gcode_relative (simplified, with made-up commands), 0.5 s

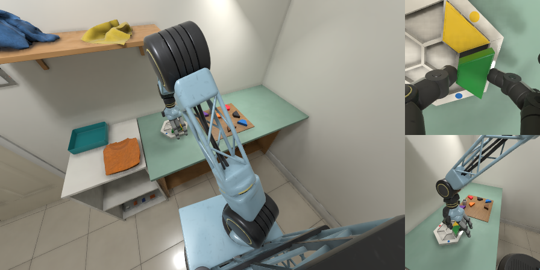R 703 158 70, -4 -2 -100, -96 -28 4, 38, tips 0 -32 176, 30 94 176, 0 29 178, -30 94 176. Camera 15 180 742, 63 -20 -75, -30 -95 0

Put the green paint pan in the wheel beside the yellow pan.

G91 G1 X0.0 Y0.5 Z-5.5 A0.6 B0.3 C-1.0 S23.4
